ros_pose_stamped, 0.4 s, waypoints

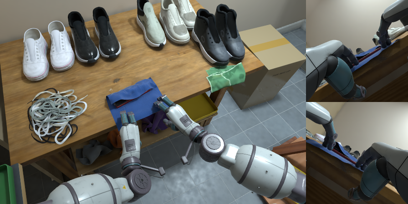R 555 -21 742, 73 16 -66, 65 14 75, 69, tips 21 14 153, 29 103 155, 6 103 155. L 555 127 742, 73 -16 -66, -64 14 -75, 69, tips 21 -13 153, 30 -103 155, 5 -103 154. Base. Camera 169 221 1495, 50 -25 -83, -43 -90 1
right_pose: {position: {x: 0.5548, y: -0.0207, z: 0.7423}, orientation: {x: 0.573, y: 0.709, z: 0.320, w: 0.259}}
right_gripper: {position: 0.0686}
right_thumb: {thumb_x: 0.0213, thumb_y: 0.0137, thumb_z: 0.1531}
right_index: {index_x: 0.0293, index_y: 0.1028, index_z: 0.1547}
right_middle: {middle_x: 0.0063, middle_y: 0.1028, middle_z: 0.1545}
left_pose: {position: {x: 0.5549, y: 0.1267, z: 0.7418}, orientation: {x: -0.571, y: 0.709, z: -0.323, w: 0.258}}
left_gripper: {position: 0.0690}
left_thumb: {thumb_x: 0.0212, thumb_y: -0.0135, thumb_z: 0.1532}
left_index: {index_x: 0.0299, index_y: -0.1030, index_z: 0.1545}
left_middle: {middle_x: 0.0055, middle_y: -0.1027, middle_z: 0.1540}
base: {forward: 0.0000, left: 0.0000, turn_left: 0.000}

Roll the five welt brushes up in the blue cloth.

right_pose: {position: {x: 0.5490, y: -0.0205, z: 0.7414}, orientation: {x: 0.573, y: 0.709, z: 0.319, w: 0.257}}
right_gripper: {position: 0.0652}
right_thumb: {thumb_x: 0.0214, thumb_y: 0.0139, thumb_z: 0.1531}
right_index: {index_x: 0.0298, index_y: 0.1000, index_z: 0.1554}
right_middle: {middle_x: 0.0066, middle_y: 0.1002, middle_z: 0.1544}
left_pose: {position: {x: 0.5505, y: 0.1264, z: 0.7397}, orientation: {x: -0.572, y: 0.711, z: -0.319, w: 0.256}}
left_gripper: {position: 0.0649}
left_thumb: {thumb_x: 0.0213, thumb_y: -0.0136, thumb_z: 0.1532}
left_index: {index_x: 0.0296, index_y: -0.0990, index_z: 0.1546}
left_middle: {middle_x: 0.0054, middle_y: -0.0996, middle_z: 0.1536}
base: {forward: 0.0001, left: 0.0001, turn_left: 0.000}
